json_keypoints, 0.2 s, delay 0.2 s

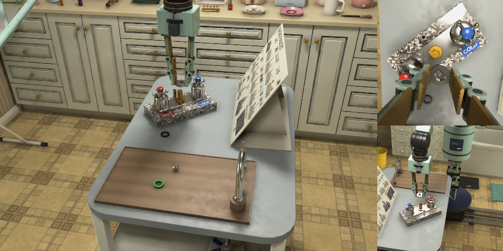R 1006 -147 154, -1 0 -100, -4 -100 0, 36. Base. Camera -140 -466 765, 80 21 -56, 23 -97 -3
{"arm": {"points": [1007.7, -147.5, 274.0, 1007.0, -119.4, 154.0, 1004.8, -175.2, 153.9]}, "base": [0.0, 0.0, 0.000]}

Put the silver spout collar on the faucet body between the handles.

{"arm": {"points": [1035.7, -133.5, 243.8, 1036.3, -122.9, 123.9, 1036.1, -142.9, 123.8]}}
